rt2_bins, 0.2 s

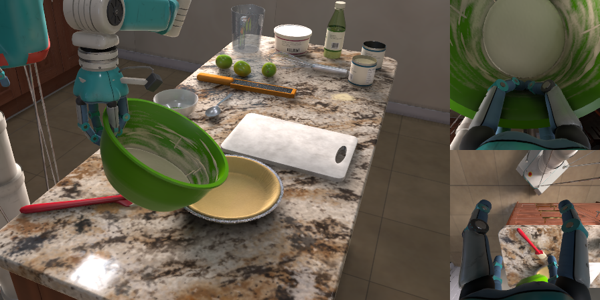R 352 44 231, 0 0 -100, 0 100 0, 126, tips 0 -73 123, 72 0 123, 0 72 123, -72 0 123. L 546 264 187, 10 -6 -99, 95 30 8, 2, tips 0 8 122, 8 0 120, 0 -8 122, -7 0 122. Camera 1230 194 598, -77 33 -54, 38 93 3

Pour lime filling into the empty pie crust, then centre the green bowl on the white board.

0 128 128 128 128 128 128 0 128 128 128 128 128 128 128 128 128 128 128 128 136 133 131 116 131 153 255 127 128 128 129 128 128 128 128 128 128 128 127
